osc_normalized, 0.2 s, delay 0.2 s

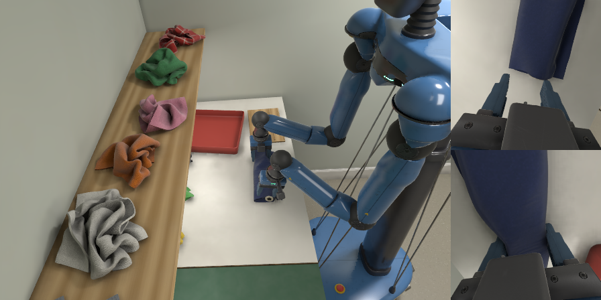R 426 -256 777, 0 0 -100, 100 0 0, 61. L 422 -4 830, 21 -18 -96, -98 -2 -21, 53. Base. Camera 497 844 1855, 6 -73 -68, -100 -1 -8

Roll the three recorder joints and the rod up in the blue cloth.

[0.000, 0.000, 0.000, 0.000, 0.000, 0.000, -0.21, 0.015, -0.183, 0.006, 0.066, 0.016, 0.009, -0.77, 0.000, 0.000, 0.000]
